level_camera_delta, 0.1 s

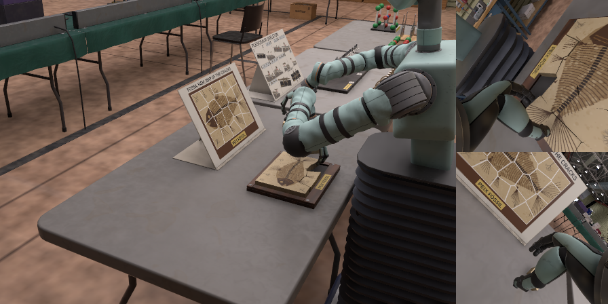R 270 673 1751, 0 100 0, -87 0 49, 55, tips 13 6 105, 18 73 106, 4 73 106. L 301 724 1464, -19 97 14, -79 -23 56, 55, tips 12 -5 104, 18 -73 106, 3 -73 105. Base. Camera 771, 1 44 90, 100 -2 0

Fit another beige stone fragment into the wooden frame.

R501508515500478500507t500496500i500503500m500503500 L494481495501489497501t500500500i500501500m500500500 B500500500
